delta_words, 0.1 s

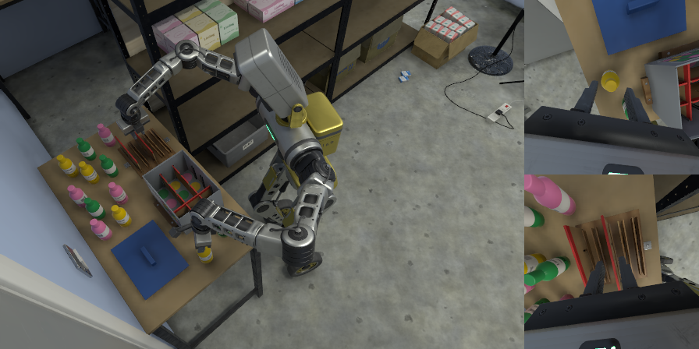R -520 1163 919, -14 98 16, 75 0 66, 26. L -223 1136 446, -20 98 -4, -20 0 98, 48. Base. Camera 1295, -1 85 53, 100 2 0

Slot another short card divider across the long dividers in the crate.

R down 3 B500500500
